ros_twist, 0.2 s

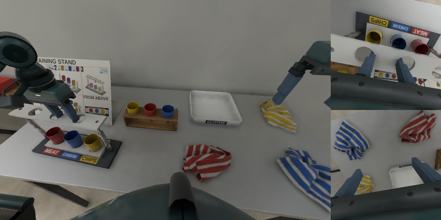R 375 -300 295, 0 0 -100, 0 100 0, 110. L 362 355 183, 1 0 -100, 9 100 0, 43. Base. Head 6 43. Camera 112 8 478, 73 7 -68, 10 -100 0

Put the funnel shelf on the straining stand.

right_twist: {linear: {x: 0.000, y: 0.000, z: 0.000}, angular: {x: 0.00, y: 0.00, z: 0.00}}
right_gripper: {position: 0.110}
left_twist: {linear: {x: -0.022, y: 0.008, z: -0.036}, angular: {x: 0.00, y: 0.00, z: 0.00}}
left_gripper: {position: 0.038}
cmd_vel: {linear: {x: 0.000, y: 0.000}, angular: {z: 0.00}}
head: {pan: 0.00, tilt: 0.00}
